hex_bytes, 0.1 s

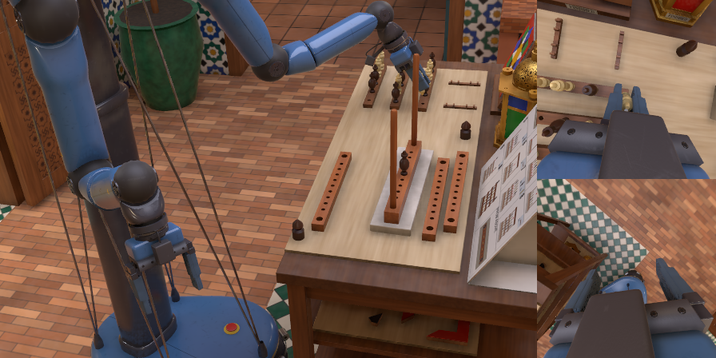R -256 922 1027, 16 96 -25, -84 0 -54, 94. L 339 950 1833, 50 85 -16, -30 0 -95, 17. Base. Camera 1890, -5 55 83, 100 8 0

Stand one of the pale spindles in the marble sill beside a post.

8008008008008008000007FB91A7C67ED801829FF7800800800
